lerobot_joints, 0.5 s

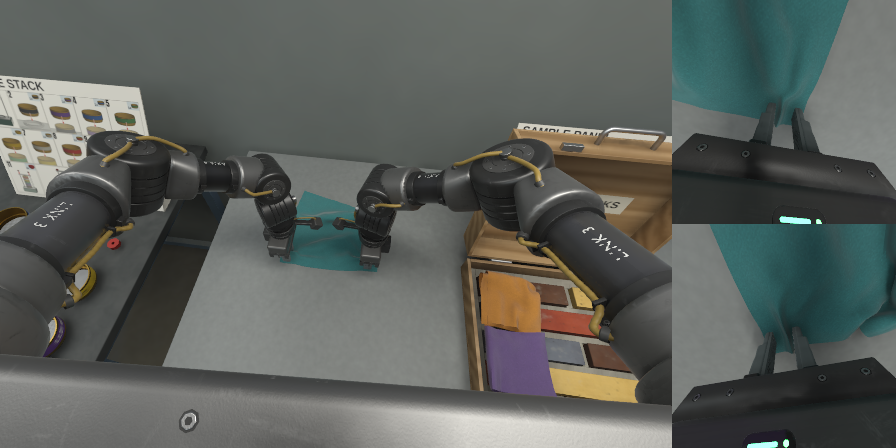R joints 70 -1 -121 62 -55 -5 72, 500 -55 14, 0 0 -100, 100 -7 0, 24. L joints 67 15 -112 70 -57 -11 52, 508 163 14, -1 0 -100, -100 7 1, 24. Torso joints 936. Base. Head 4 57. Camera 118 5 778, 54 4 -84, 7 -100 0
{"right_j1.pos": 69.9, "right_j2.pos": -1.5, "right_j3.pos": -121.1, "right_j4.pos": 62.4, "right_j5.pos": -54.6, "right_j6.pos": -4.5, "right_j7.pos": 72.1, "right_grip.pos": 22, "left_j1.pos": 67.5, "left_j2.pos": 14.9, "left_j3.pos": -111.6, "left_j4.pos": 70.1, "left_j5.pos": -57.3, "left_j6.pos": -11.1, "left_j7.pos": 52.1, "left_grip.pos": 22, "t1.pos": 935.5, "forward.pos": 0.0, "left.pos": 0.0, "turn_left.pos": 0.0, "pan.pos": 4.0, "tilt.pos": 57.3}

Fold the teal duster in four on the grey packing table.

{"right_j1.pos": 69.6, "right_j2.pos": -1.5, "right_j3.pos": -121.1, "right_j4.pos": 61.8, "right_j5.pos": -54.3, "right_j6.pos": -4.2, "right_j7.pos": 71.6, "right_grip.pos": 13, "left_j1.pos": 67.2, "left_j2.pos": 14.8, "left_j3.pos": -111.8, "left_j4.pos": 69.6, "left_j5.pos": -56.9, "left_j6.pos": -11.3, "left_j7.pos": 51.8, "left_grip.pos": 13, "t1.pos": 935.1, "forward.pos": 0.0, "left.pos": 0.0, "turn_left.pos": 0.0, "pan.pos": 4.1, "tilt.pos": 57.5}
